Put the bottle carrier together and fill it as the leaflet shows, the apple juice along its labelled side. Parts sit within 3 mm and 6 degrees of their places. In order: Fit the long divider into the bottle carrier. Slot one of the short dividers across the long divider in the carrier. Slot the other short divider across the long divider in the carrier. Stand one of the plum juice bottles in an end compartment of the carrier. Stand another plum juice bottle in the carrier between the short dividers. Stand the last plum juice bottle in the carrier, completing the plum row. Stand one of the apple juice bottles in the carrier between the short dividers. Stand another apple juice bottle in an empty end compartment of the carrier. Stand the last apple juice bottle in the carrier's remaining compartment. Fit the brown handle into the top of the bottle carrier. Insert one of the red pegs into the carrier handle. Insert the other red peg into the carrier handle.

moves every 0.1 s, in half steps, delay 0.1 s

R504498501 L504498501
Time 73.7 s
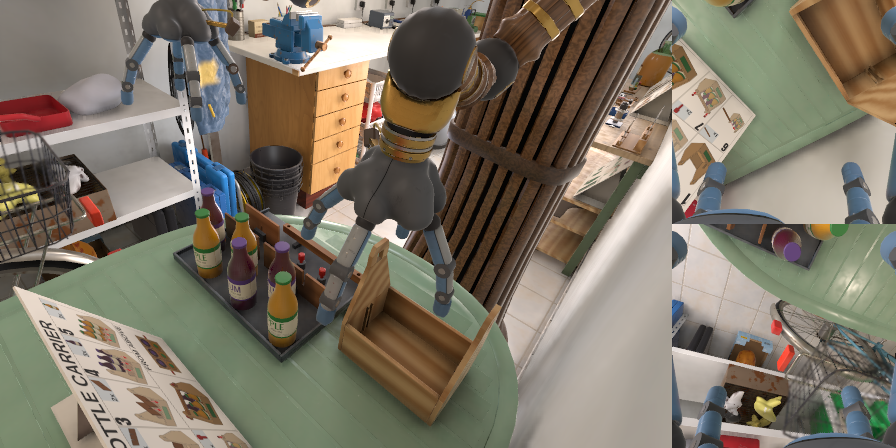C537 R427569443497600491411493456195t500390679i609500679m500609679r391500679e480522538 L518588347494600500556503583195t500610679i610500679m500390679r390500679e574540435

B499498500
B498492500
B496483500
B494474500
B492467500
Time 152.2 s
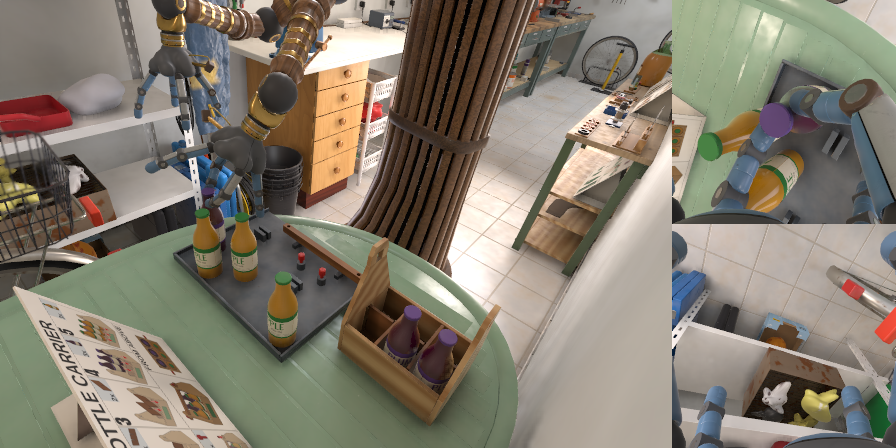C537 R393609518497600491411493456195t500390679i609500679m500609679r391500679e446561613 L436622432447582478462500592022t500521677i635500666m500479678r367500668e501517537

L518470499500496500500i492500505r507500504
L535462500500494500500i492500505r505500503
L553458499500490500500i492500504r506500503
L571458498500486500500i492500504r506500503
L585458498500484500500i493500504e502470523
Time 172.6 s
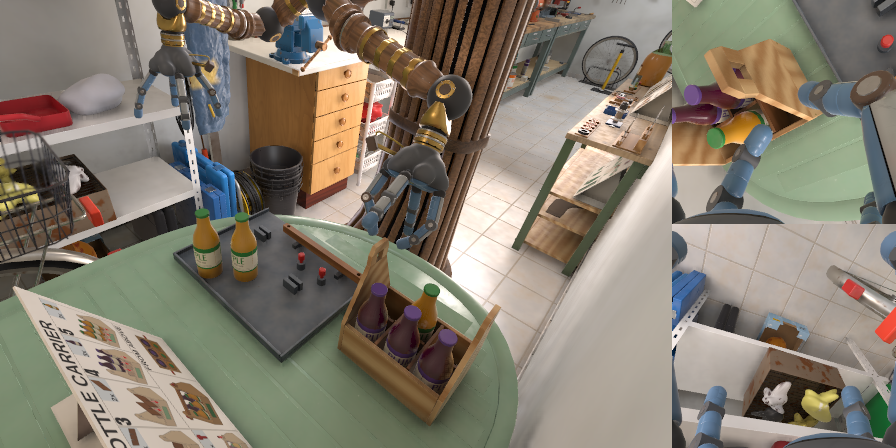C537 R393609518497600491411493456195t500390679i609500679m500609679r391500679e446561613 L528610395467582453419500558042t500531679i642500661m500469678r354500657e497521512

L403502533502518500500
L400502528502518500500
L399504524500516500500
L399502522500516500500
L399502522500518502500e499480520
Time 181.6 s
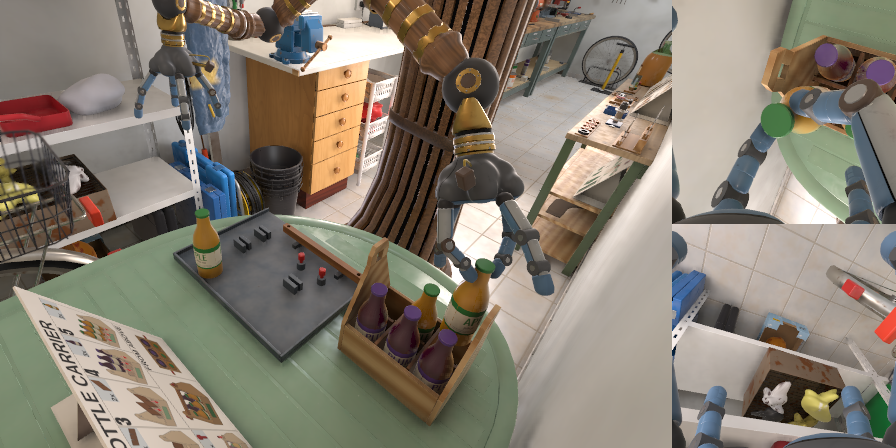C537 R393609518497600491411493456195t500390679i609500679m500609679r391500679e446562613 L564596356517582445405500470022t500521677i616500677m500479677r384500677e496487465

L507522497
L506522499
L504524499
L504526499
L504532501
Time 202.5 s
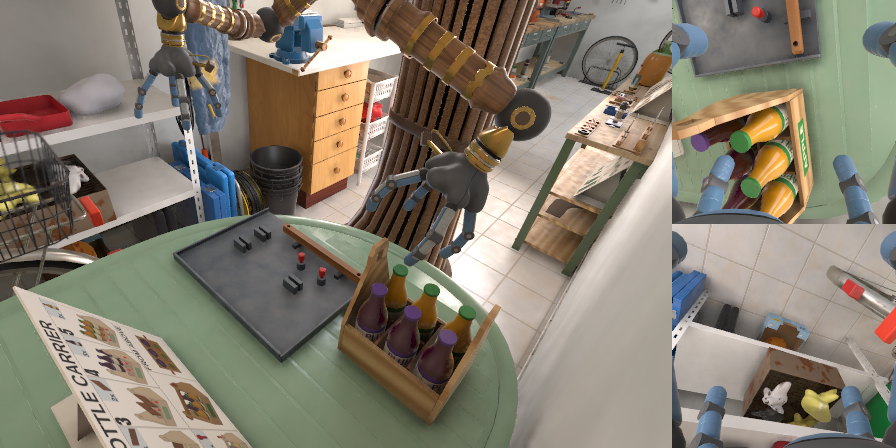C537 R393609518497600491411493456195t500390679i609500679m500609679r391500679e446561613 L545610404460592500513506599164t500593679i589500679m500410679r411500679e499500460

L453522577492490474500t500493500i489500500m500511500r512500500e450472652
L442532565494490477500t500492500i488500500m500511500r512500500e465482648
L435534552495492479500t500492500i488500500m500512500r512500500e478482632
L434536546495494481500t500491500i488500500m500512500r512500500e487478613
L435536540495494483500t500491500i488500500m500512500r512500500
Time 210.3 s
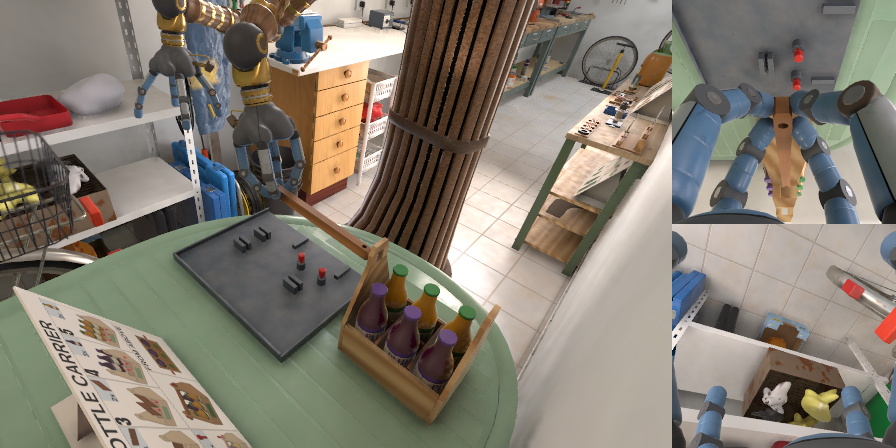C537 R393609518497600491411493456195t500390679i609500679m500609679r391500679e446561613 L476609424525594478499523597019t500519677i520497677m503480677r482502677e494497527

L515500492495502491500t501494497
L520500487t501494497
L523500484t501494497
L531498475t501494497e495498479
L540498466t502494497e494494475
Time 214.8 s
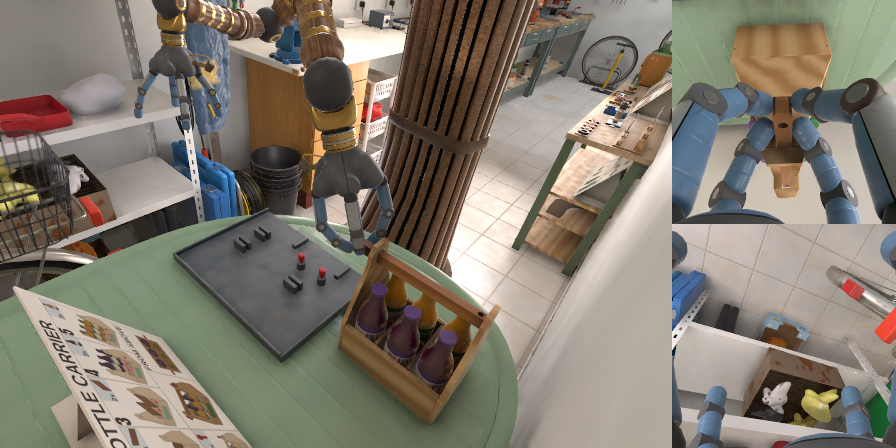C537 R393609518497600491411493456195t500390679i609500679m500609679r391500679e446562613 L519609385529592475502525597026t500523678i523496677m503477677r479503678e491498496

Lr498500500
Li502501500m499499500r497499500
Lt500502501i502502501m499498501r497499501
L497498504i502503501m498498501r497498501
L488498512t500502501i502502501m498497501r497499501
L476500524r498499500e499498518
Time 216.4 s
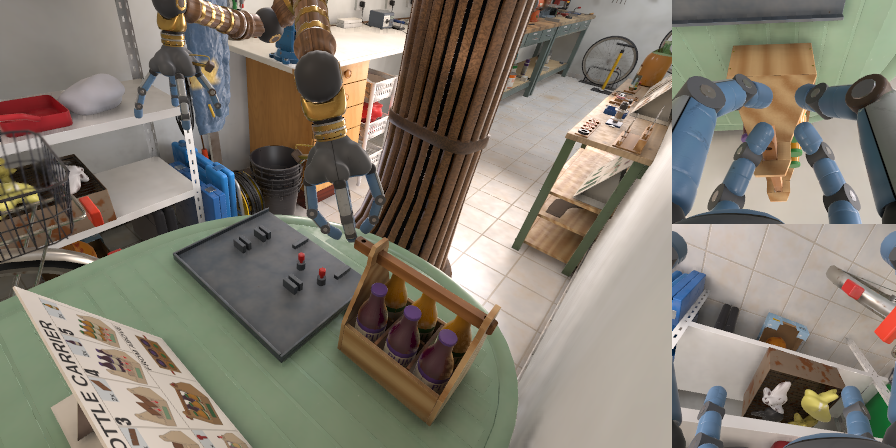C537 R393609518497600491411493456195t500390679i609500679m500609679r391500679e446562613 L516609394529592475502525597035t500527679i528500679m500473678r473500678e491497504

L519500485
L514498490m500500501
hold
hold
L502500500
hold
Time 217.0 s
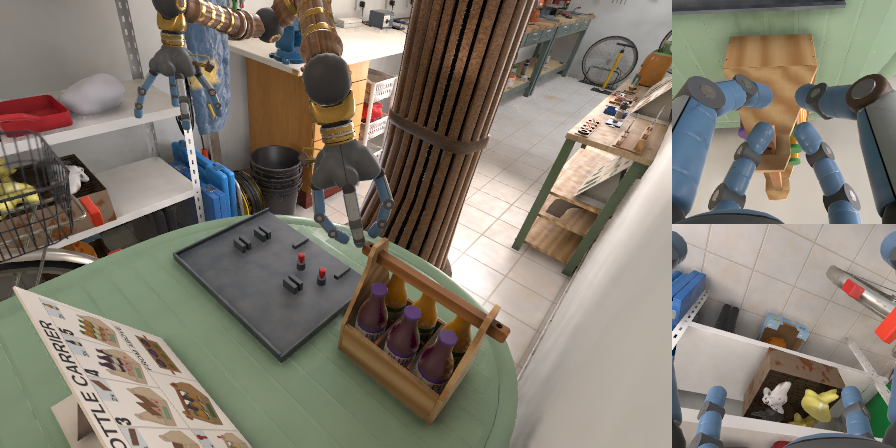C537 R393609518497600491411493456195t500390679i609500679m500609679r391500679e446562613 L519609392529592475502525597035t500527679i528500679m500472679r473500678e491497502

L500504502502504500500i499500499m500502499
L495510507502508502500t500497498i494500497m500506497r504500498
L485520518504514503500t500498500i498500500m500503500r501500501e500496502
L472534532510524504500t500499500i499500500m500502500r501500500e501500508
L461544538512530504500t500497499i496500498m500505498r505500498e501504508
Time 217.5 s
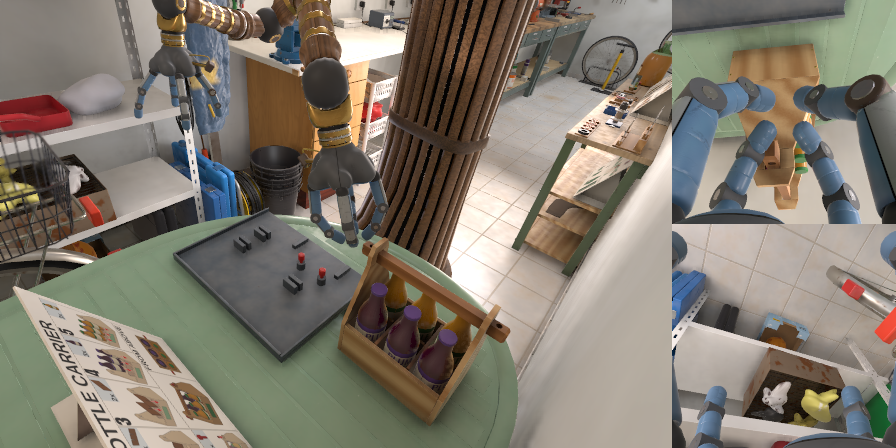C537 R393609518497600491411493456195t500390679i609500679m500609679r391500679e446561613 L514614396525594476513521597030t500525678i525500678m500476679r474500679e491496504

L459550542512534504500t500499500i500500501m500499500r501500500
L458550544513536504500t500499499i498500499m500503499r503500499
L456550543515536505500t500496499i494500498m500506498r506500498
L456552543514534502500t500493497i489500495m500511495r511500495e502516500
L458552544514534500500
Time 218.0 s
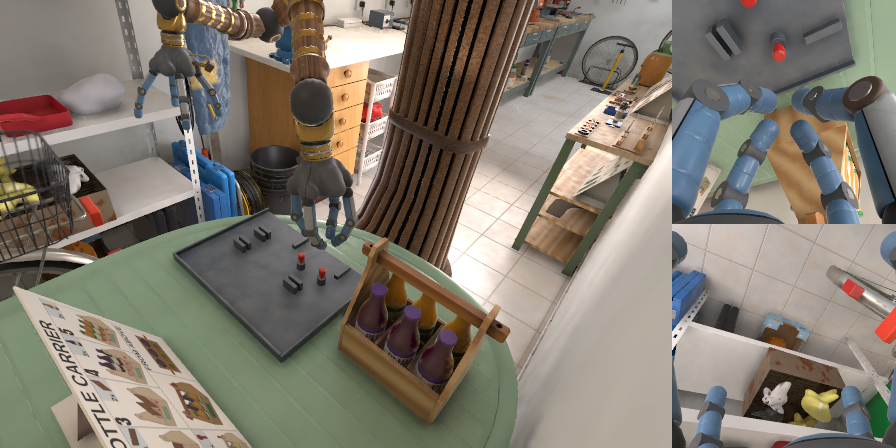C537 R393609518497600491411493456195t500390679i609500679m500609679r391500679e446561613 L501629409516597481544510589018t500520676i518500675m500483675r482500675e491499506

L459548542514534500500t500504502i507500503m500492503r494500503
L461546538514532500500i510500505m500489505
L466538531510526500500
L480526521506518501500t500502501
L490512512504510501500e503520505
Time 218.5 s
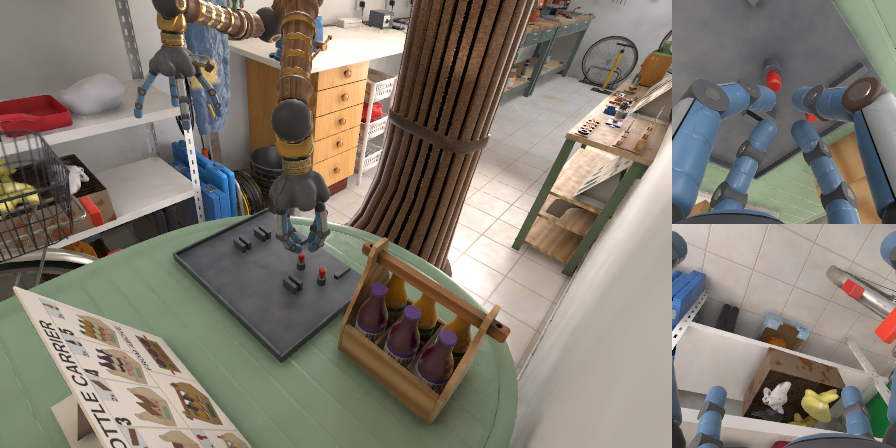C537 R393609518497600491411493456195t500390679i609500679m500609679r391500679e446561613 L491641418513598488566500575028t500524678i524500679m500476678r476500678e492505508

hold
hold
hold
hold
L504510501
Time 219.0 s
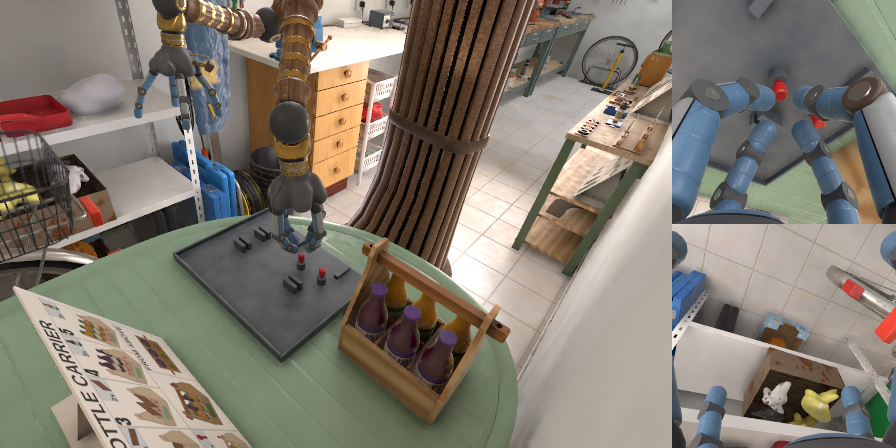C537 R393609518497600491411493456195t500390679i609500679m500609679r391500679e446562613 L491641419513598488568500574029t500525679i524500679m500476679r476500678e492507508

L504520501
L504526501500500502500
L502528500
L502526500
L502520498e507530495
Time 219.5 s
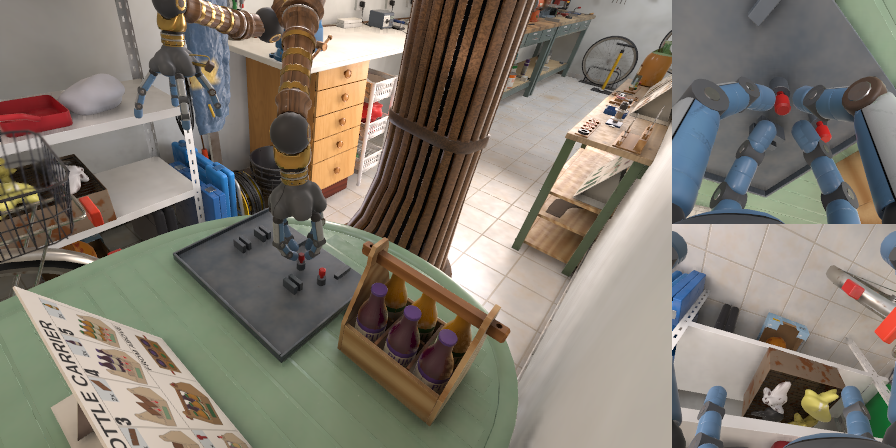C537 R393609518497600491411493456195t500390679i609500679m500609679r391500679e446562613 L491648419513599488567500574029t500525679i524500679m500476679r476500678e493512507

L502510498e506522501
L504502501e502512498
Le501506496
hold
hold
hold
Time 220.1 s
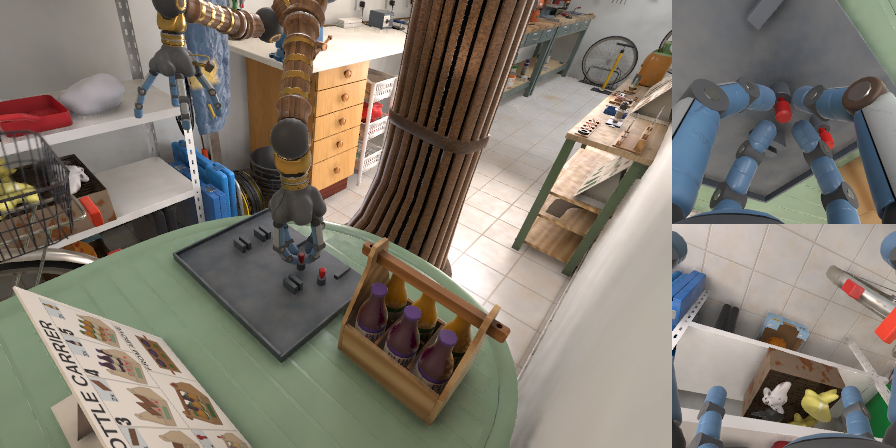C537 R393609518497600491411493456195t500390679i609500679m500609679r391500679e446562613 L491650419512599488568500574029t500525679i524500679m500476679r476500678e494514508

Lt500496500i495500500m500504500r504500500
hold
Lt500495500i495500500m500505500r504500500
Lt500495500i495500500m500505500r504500500
Lt500496500i495500500m500505500r504500500
Lt500495500i494500500m500505500r504500500
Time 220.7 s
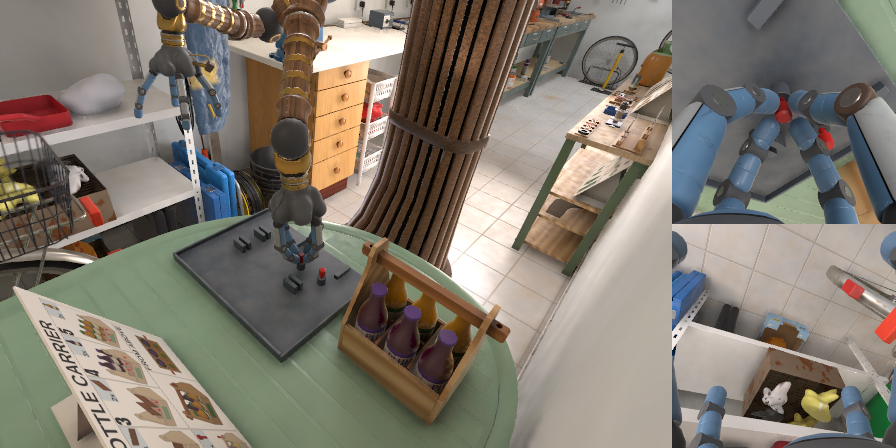C537 R393609518497600491411493456195t500390679i609500679m500609679r391500679e446562613 L491650419512599488568500574016t500517679i518500679m500482679r481500679e494514508

Lt500495500i494500500m500505500r505500500
Lt500499500i498500499m500501500r501500500
Lt500496497i492500495m500508495r507500496
Lt500492494i485500490m500514491r514500491
Lt500488493i481500489m500518489r518500489
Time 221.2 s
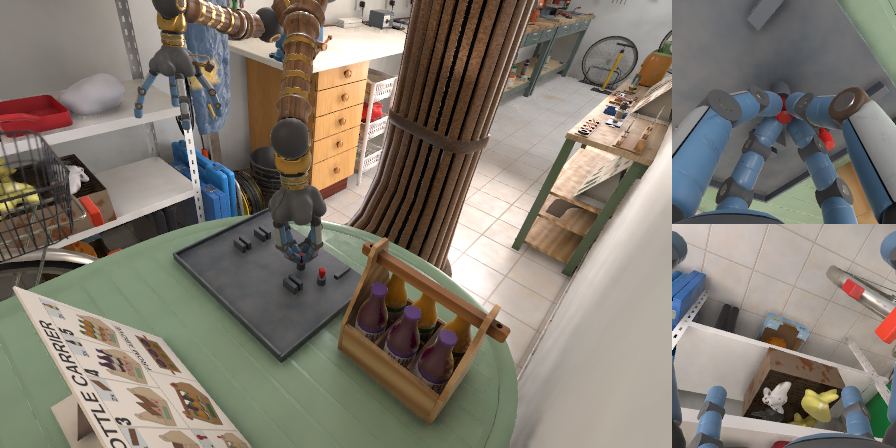C537 R393609518497600491411493456195t500390679i609500679m500609679r391500679e446562613 L491650419512599488568500574011t500515678i515500679m500485678r484501678e494514508

Li482500489r517499490
hold
Lt500490494
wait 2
Li503500500m500516490r497500500
hold
Li503500500r492500503
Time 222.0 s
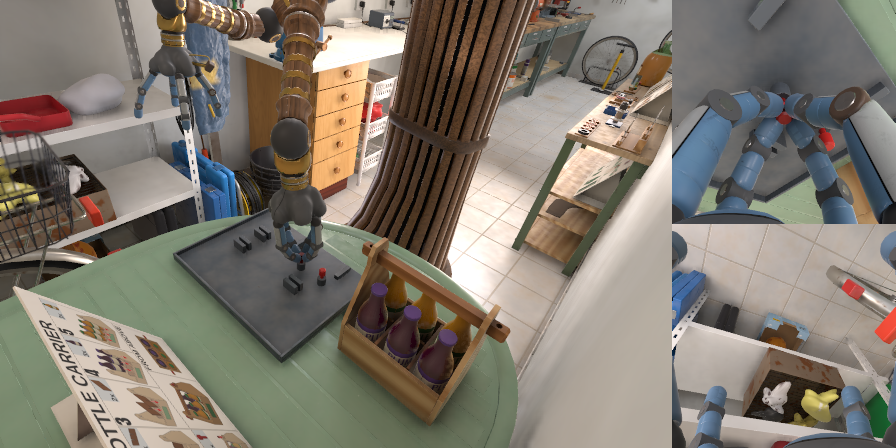C537 R393609518497600491411493456195t500390679i609500679m500609679r391500679e446562613 L491650419512599488568500574010t500515678i516500679m500485678r483500678e494514508

Li503500500r492500503
Li503500500m500516491r492500503
Li503500500r492500503
Li503500500r492500503
Li503500500r492500503
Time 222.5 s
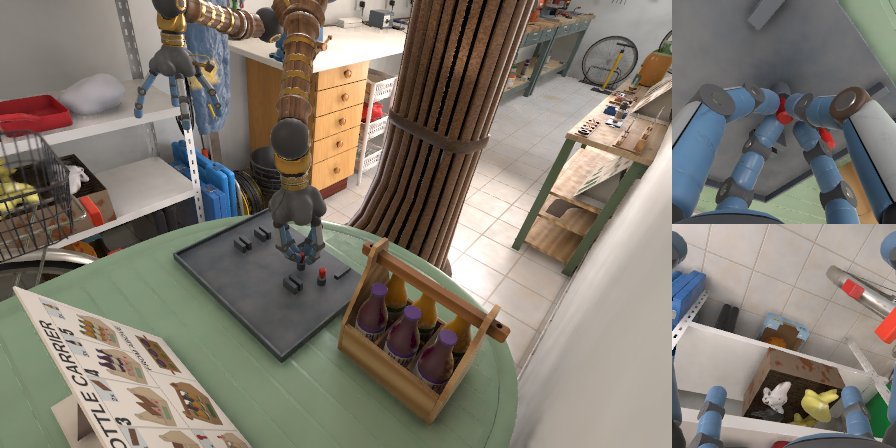C537 R393609518497600491411493456195t500390679i609500679m500609679r391500679e446562613 L491650419512599488568500574010t500515678i520500678m500485678r472500682e494514508

Li503500500r492500503
Li503500500r492500502
Li503500500r492500502
hold
L502496500
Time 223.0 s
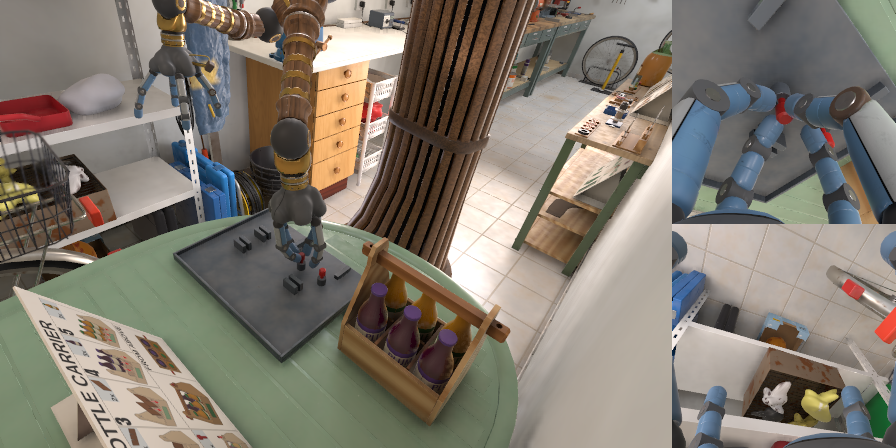C537 R393609518497600491411493456195t500390679i609500679m500609679r391500679e446562613 L491650419512599488568500574010t500515678i524500678m500485678r460500686e494514508

L502484500
L502472500
L507460497
L512450490
L520436477e492460488
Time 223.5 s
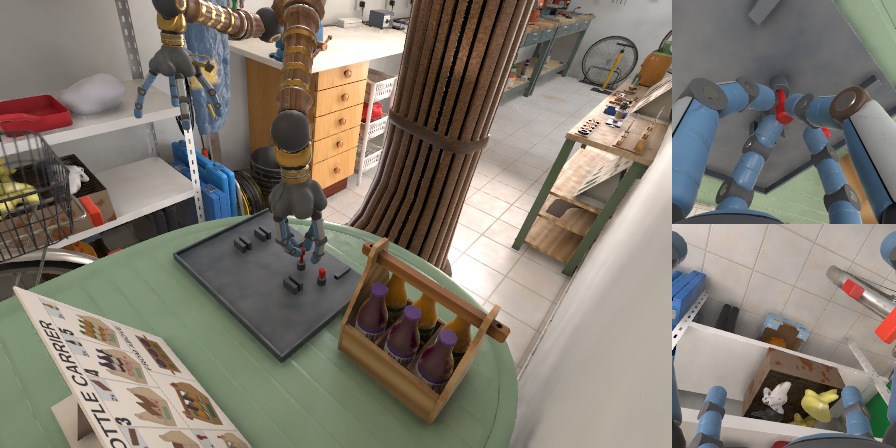C537 R393609518497600491411493456195t500390679i609500679m500609679r391500679e446562613 L491643419512599488568501574010t500515678i525500678m500485678r458500686e493509510

L532424467e491452482
L537416460e492454476
L542414456500498498500e494454477
L542412454e495454471
L545414451e496452465
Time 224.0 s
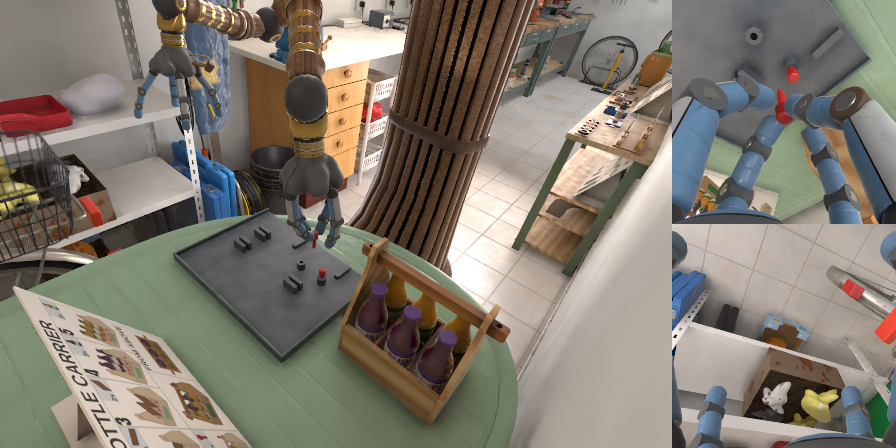C537 R393609518497600491411493456195t500390679i609500679m500609679r391500679e446561613 L500621408512599488567501574010t500515678i525500678m500485678r458500686e491494504

L547416449e498458463
L549418447e498464461
Re498494498 L554428444e502466452
L559438439e506474442
Re497498495 L559450437e506482438
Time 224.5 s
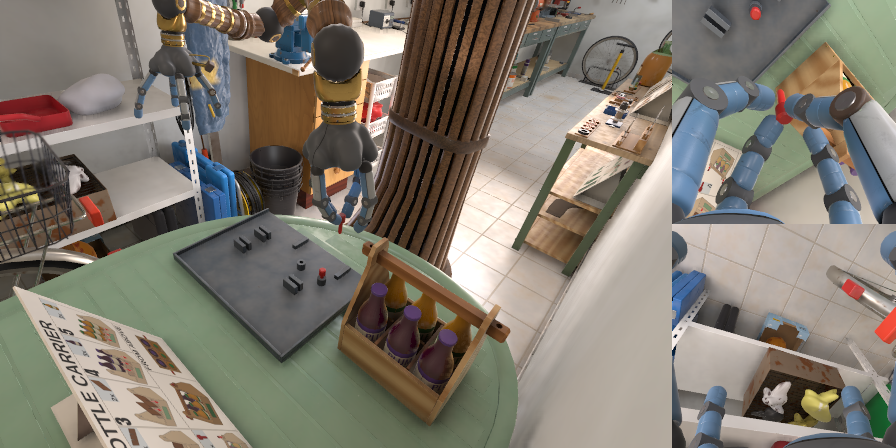C537 R393609518497600491411493456195t500390679i609500679m500609679r391500679e446562613 L513599393512599488567501574010t500515678i525500678m500485678r458500686e491482492

L557466440e509490435
L544480453e506500450
Re499498494 L531496473e505510468
L514496486e502508486
Le501510496
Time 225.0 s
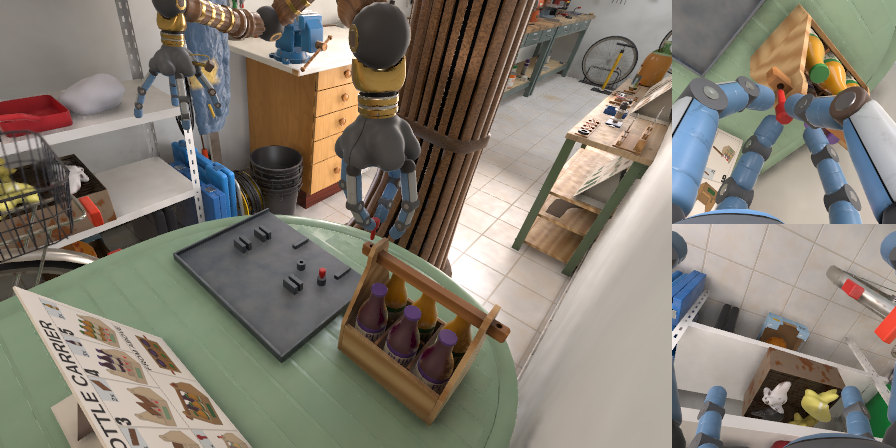C537 R393609518497600491411493456195t500390679i609500679m500609679r391500679e446562613 L524593381513599489567500574010t500515678i525500678m500485678r458500686e492481481

hold
hold
L504510501500500502500
L504520501499500504500
L504526501
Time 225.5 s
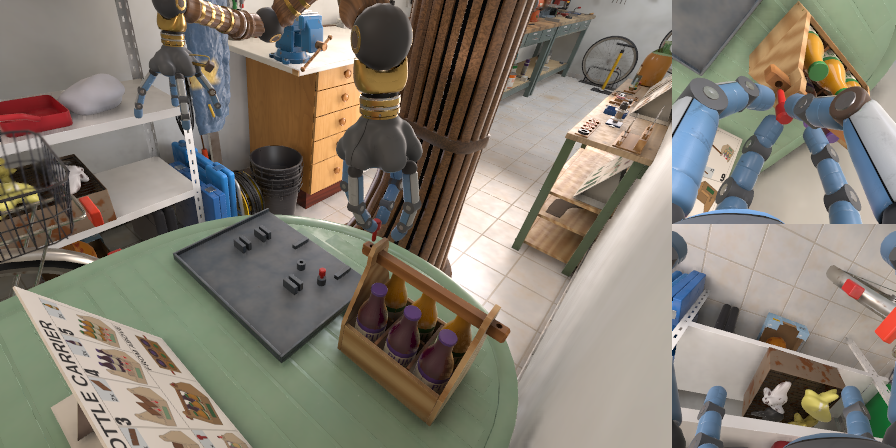C537 R393609518497600491411493456195t500390679i609500679m500609679r391500679e446562613 L524594381512599488567501574010t500515678i525500678m500485678r458500686e492482481

L502528500
L502528502e502516490
L504526503
L504522499
L502518500500502502500
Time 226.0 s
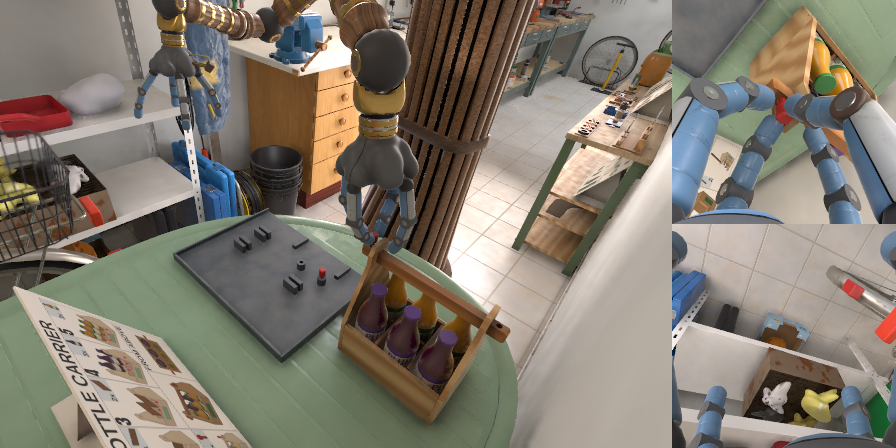C537 R393609518497600491411493456195t500390679i609500679m500609679r391500679e446562613 L524601381512599488567501574010t500515678i525500678m500485678r458500686e492486479

L502508500
hold
Li503500500r492500502
hold
Lt500504500i499500501m500497501r497499500
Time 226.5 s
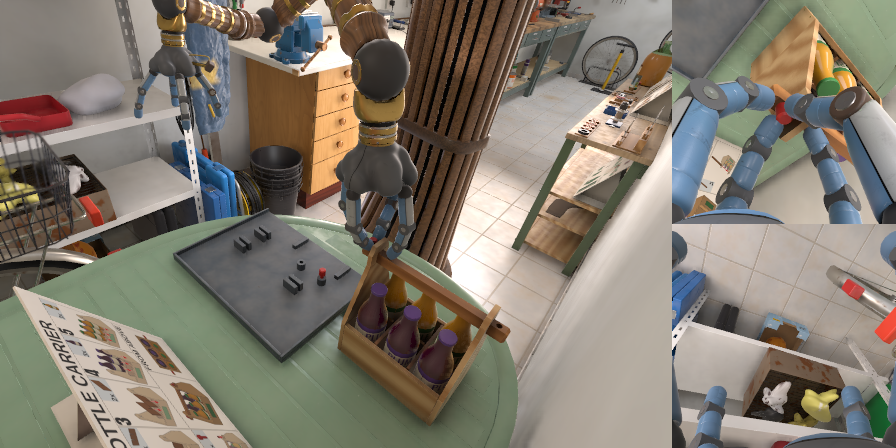C537 R393609518497600491411493456195t500390679i609500679m500609679r391500679e446562613 L524603381511599488568502574010t500515678i526500678m500485678r455500687e492486479

Lr497499500
Lt500504499m500497500r497499499
Lt500504499m500497500
Lt500504499m500497500r497500499
Lt500505499m500497500r497500499
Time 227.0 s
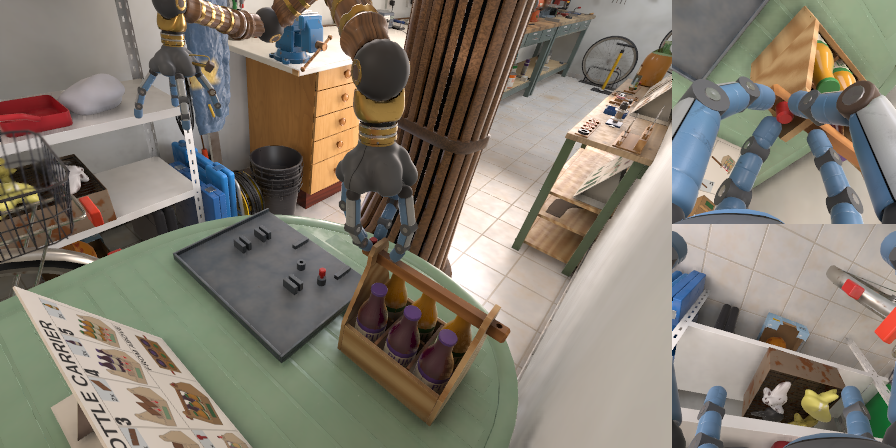C537 R393609518497600491411493456195t500390679i609500679m500609679r391500679e446562613 L524603381511599488568502574019t500520677i525500679m500482678r450499687e492486479

Lt500507501m500497500r497500499
Lt500508502m500497500r497500499
Lt500507502m500497500r497500499
Lm500497500r497500499
Lm500497500r497500499
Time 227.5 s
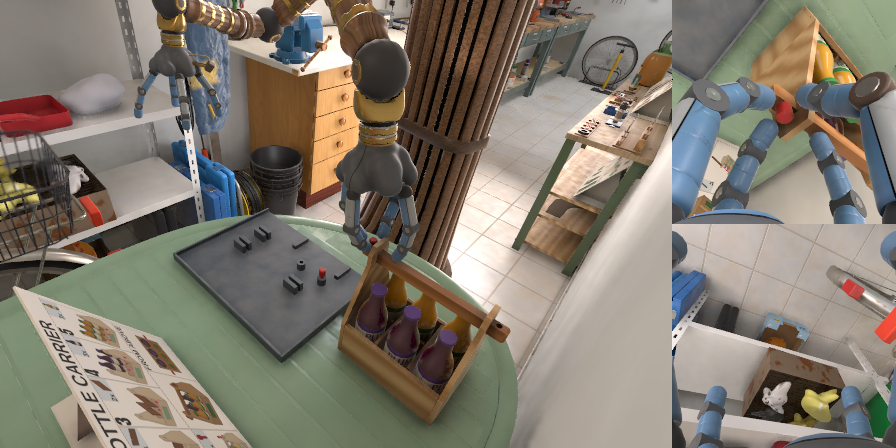C537 R393609518497600491411493456195t500390679i609500679m500609679r391500679e446562613 L524603381511599488568502574033t500531678i525500679m500478678r446500685e492486479

Lm500497500r497500499
Lm500497500
L502498500t500498500m500500501r522500494
L502486500t500496500r529500494
L504474503t500496500m500501500r526500495
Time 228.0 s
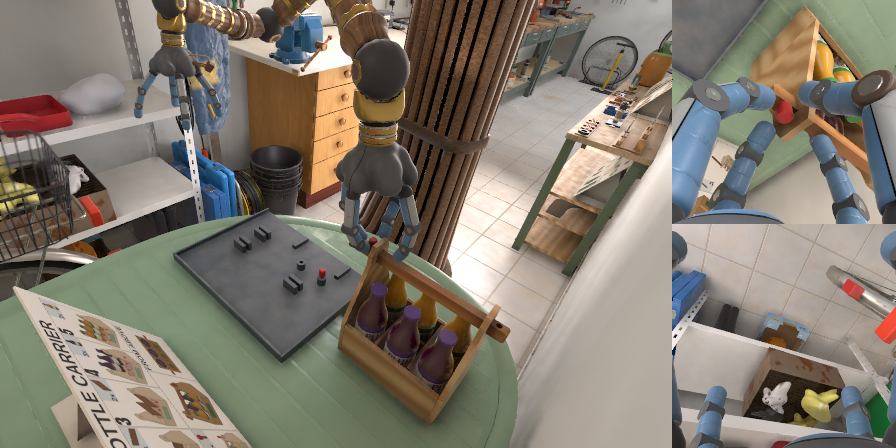C537 R393609518497600491411493456195t500390679i609500679m500609679r391500679e446562613 L524603381511599488568502574036t500531679i525500679m500474679r454500682e492486480

L502474511t500496500r515500498
L500480524502500502500t500497500r506500499
L496498546505500505500t500499499i497500498m500503499e497480518
L491518563509500508500t500496498i493500496m500507497r506500497
L485546566511500510500t500499500i498500499m500501500r502500500
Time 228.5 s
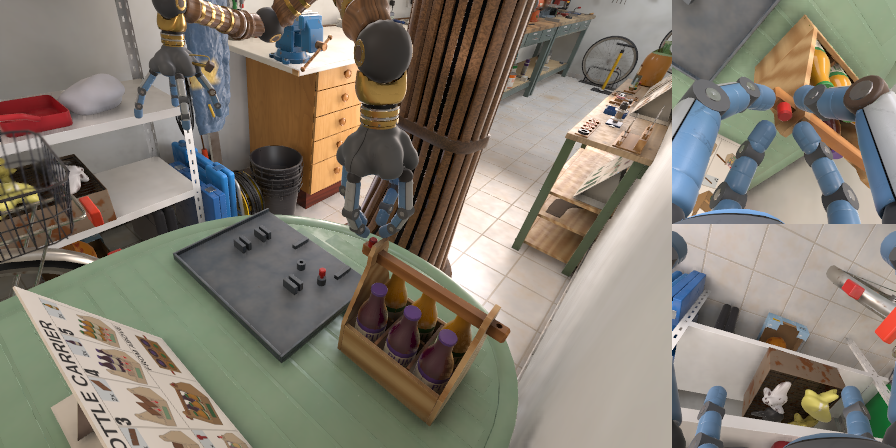C537 R393609518497600491411493456195t500390679i609500679m500609679r391500679e447561613 L523599389508599490568502574029t500526678i523500678m500477678r474500678e491480485

L480572560512500512500t500497499i496500498m500504498r505500498e501526494
Re493504495 L472584546514500512500t500495498i493500497m500507497r508500497e504534478
Re495498493 L468588533514500512500t500501501i504500501m500496501r498500501e505542472
L465588525512500514500i507500503m500494503e508550463
Re499498496 L464590522512500514500e510554463
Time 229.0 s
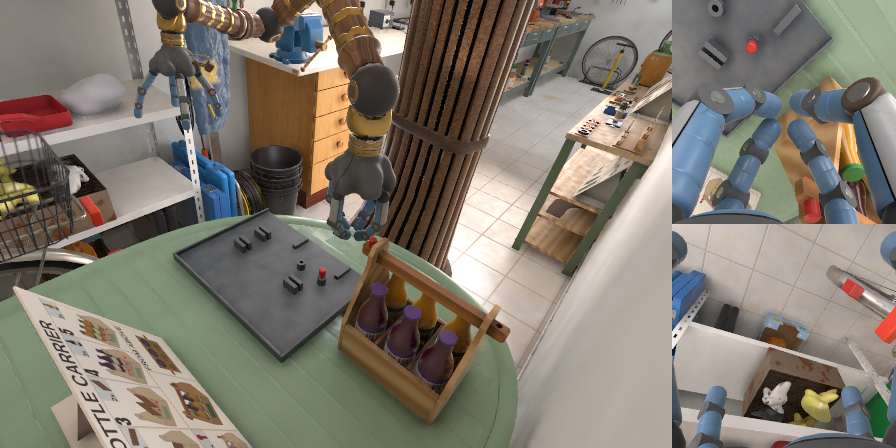C537 R393609518497600491411493456195t500390679i609500679m500609679r391500679e446561613 L514620403498600502567500574022t500522677i519500676m500481677r479500677e492490481

L463584516512500512500e510572475
L466576511510500512500e510580488
L475554506507500509500e511558486
L487534504505500507500
L496512501
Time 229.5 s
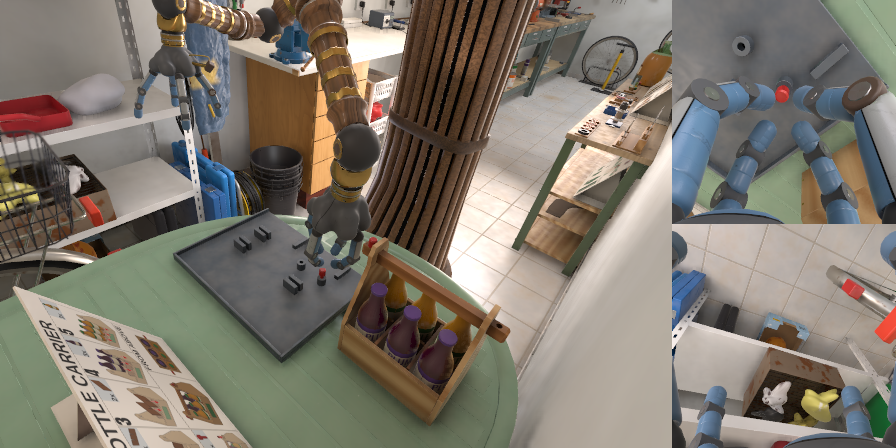C537 R393609518497600491411493456195t500390679i609500679m500609679r391500679e446562613 L505640407489599512567499574029t500525679i525500679m500476679r475500678e494505477

L502502500
hold
hold
L502510498e504520501
L502520498e505534507
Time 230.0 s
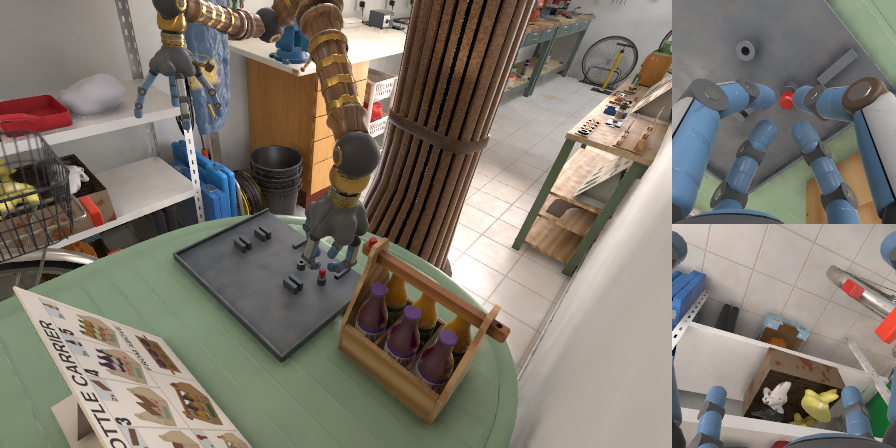C537 R393609518497600491411493456195t500390679i609500679m500609679r391500679e446562613 L504641407487598512567500574029t500525679i525500679m500476679r475500678e495506477

L502526498e506544511
L502528498e509544508
L502526500e508530499
L504518501
L504510501
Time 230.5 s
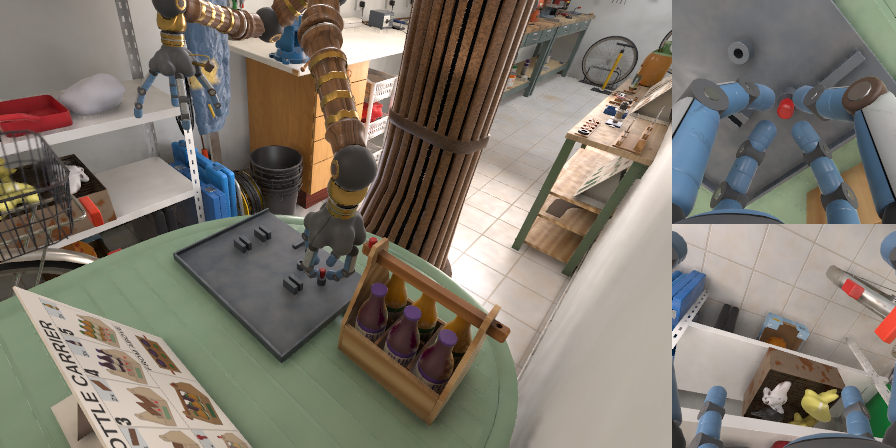C537 R393609518497600491411493456195t500390679i609500679m500609679r391500679e446562613 L504649407488598512567499574029t500525679i525500679m500476679r475500678e496515478

hold
hold
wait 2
Lt500498500i497500500m500503500r502500500
Lt500495500i495500500m500505500r504500500
Li495500500m500506500
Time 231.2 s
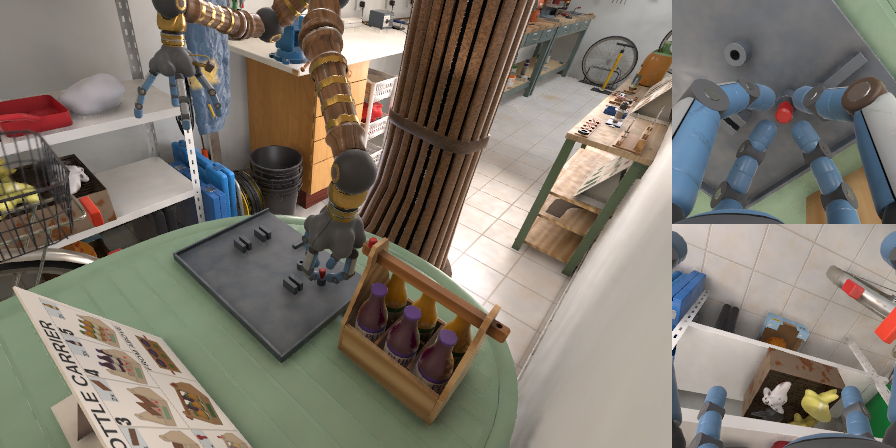C537 R393609518497600491411493456195t500390679i609500679m500609679r391500679e446562613 L504649407487598512567500574025t500523679i523500679m500478679r477500679e496515478

Lt500495500i495500500m500506500r504500500
Lt500495500i495500500m500506500r504500500
Lt500495500i495500499m500506499r504500500
Lt500495500i494500499m500506499r505500500
Lt500501500i499500500m500501499r505500500
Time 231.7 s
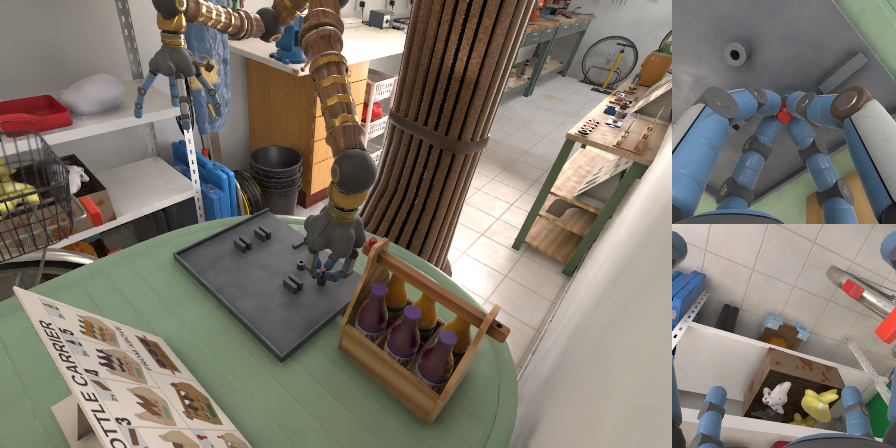C537 R393609518497600491411493456195t500390679i609500679m500609679r391500679e446562613 L504649407487598512567500574012t500516679i517500679m500484680r482500679e496515478

Lt500501499m500501499r502500500
Lt500494497i493500496m500509495r506500496
Lt500489495i486500492m500515492r511500493
Lt500489495i486500492
Lr511501494
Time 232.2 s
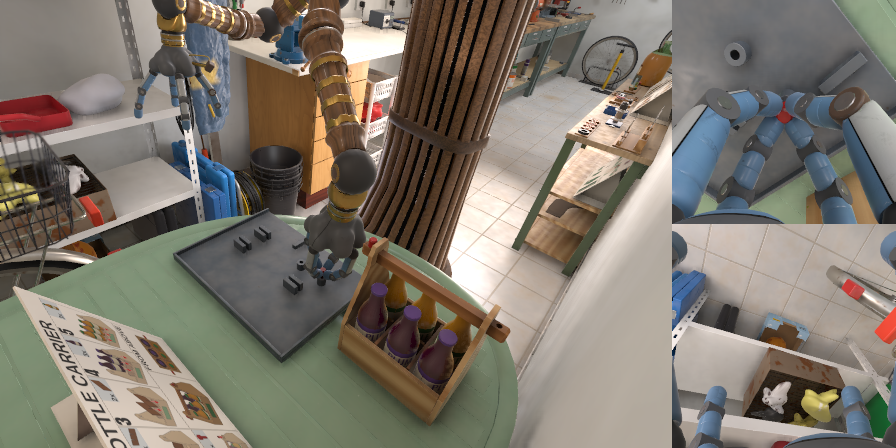C537 R393609518497600491411493456195t500390679i609500679m500609679r391500679e446562613 L504649407487598512567500574010t500515679i515500679m500486679r484499678e496515478

hold
hold
Li503500500r497500500
hold
Li508500503r497500500
Li508500503r497500500
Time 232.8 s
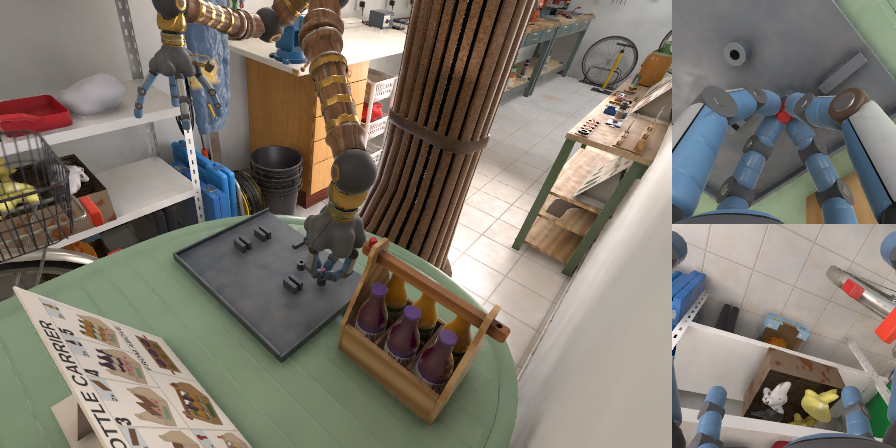C537 R393609518497600491411493456195t500390679i609500679m500609679r391500679e446562613 L504649407487598512567500574010t500515679i519500679m500485679r482499678e496515478

Li508500503r497500500
Li508500503r497500500
Li508500503r497500500
Li508500503r497500500
Li508500503r497500500
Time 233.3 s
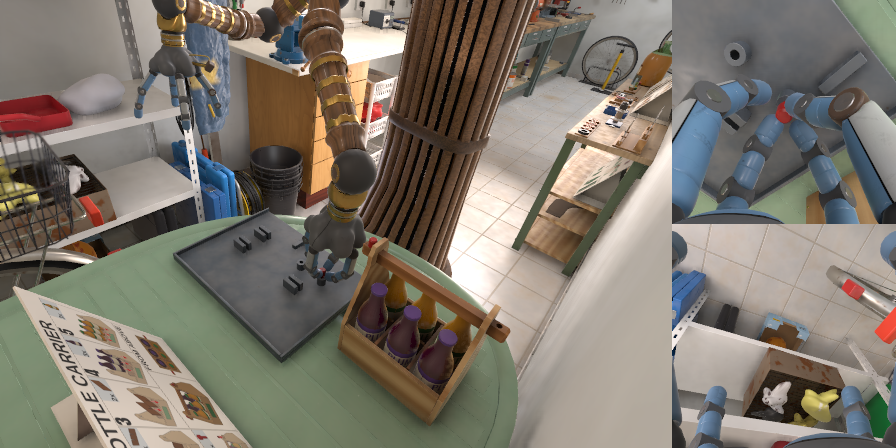C537 R393609518497600491411493456195t500390679i609500679m500609679r391500679e446562613 L504649407487598512567500574010t500515679i532500684m500485679r478499678e496515478

Li508500503r497500500
Li508500502r497500500
hold
L502498500
L502488500
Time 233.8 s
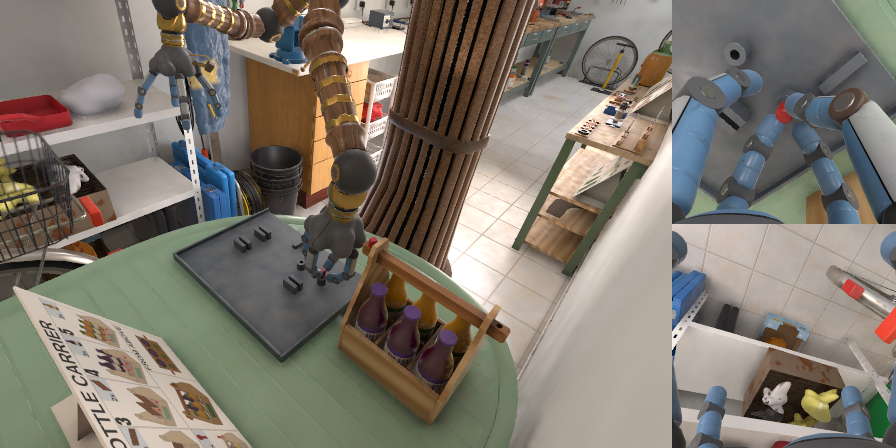C537 R393609518497600491411493456195t500390679i609500679m500609679r391500679e446562613 L504649407487598512567500574010t500515679i541500687m500485679r474499678e496515478

L504474501
L508464499
L514458500498500502500
L532446501e491464505
L551436500498500502500e491460503
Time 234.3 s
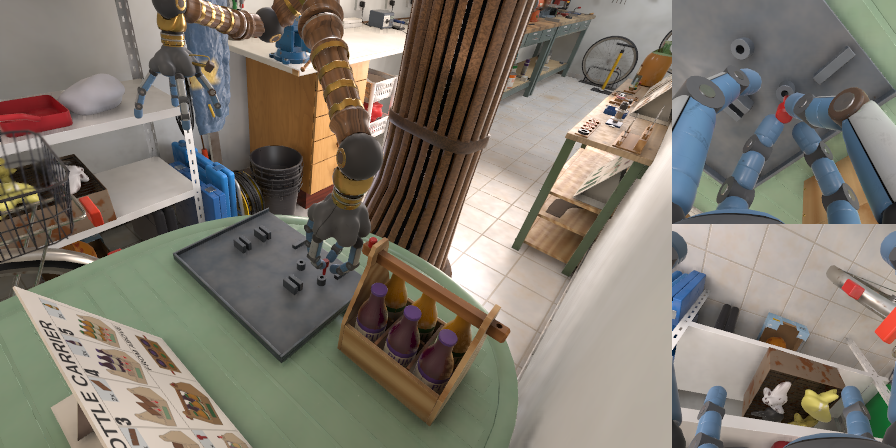C537 R393609518497600491411493456195t500390679i609500679m500609679r391500679e446562613 L508639407487599511567501574010t500515679i542500687m500485679r474499678e494508481

L565430497496500499500e494464501
L574430496496500499500e494464499
L577430490496500501500e498470488
L580432485496500499500e502474478
L579436475498500500500e503476468
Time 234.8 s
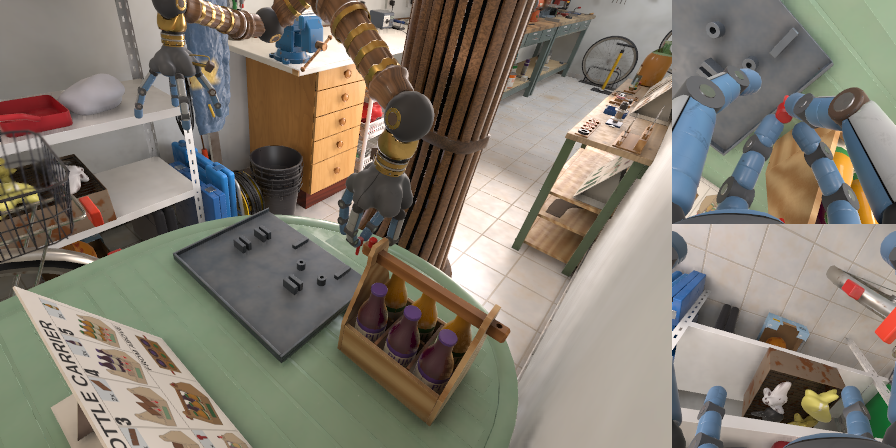C537 R393609518497600491411493456195t500390679i609500679m500609679r391500679e446562613 L527619404486599505567506574010t500515679i542500687m500485679r474499678e493498479

L579442466498500500500e510484453
L579448454e517488436
L576452444e522494427
L574460435502500498500e527500421
L568466430e535498415
